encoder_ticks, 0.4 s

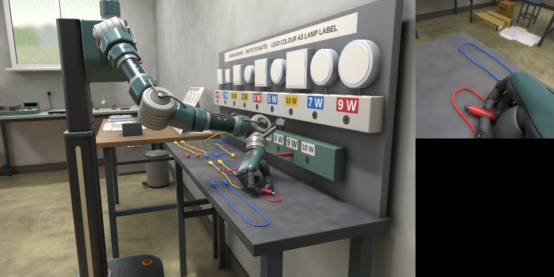R joints 23 42 -28 68 9 -103 164, 457 -523 778, 25 -41 -87, -86 -51 -1, 0, tips 17 35 105, 19 58 107, 7 44 67, -10 40 59, -21 39 54. Torso joints 752. Base. Camera 124 -1269 1085, 22 96 -18, 97 -23 -3
2314,2525,1724,2824,2153,881,3912,0,17,35,105,19,58,107,7,44,67,-10,40,59,-21,39,54,752,0,0,2048

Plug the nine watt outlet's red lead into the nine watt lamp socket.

2311,2608,1717,2930,2186,857,3844,0,19,48,99,21,44,100,7,44,63,-10,41,56,-21,40,52,751,0,0,2048
